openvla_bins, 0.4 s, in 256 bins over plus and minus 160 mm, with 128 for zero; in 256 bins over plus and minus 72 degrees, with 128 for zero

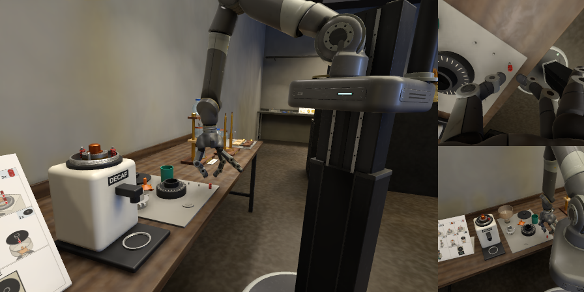R -36 113 952, 1 98 22, 98 -5 20, 21, tips 0 -23 176, 30 122 159, 0 21 178, -30 124 157. Base. Camera 388, 3 -98 -21

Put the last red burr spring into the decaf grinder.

128 139 131 128 128 128 35 128 128 128 128 128 128 128 128 128 128 128 128 128 128 128
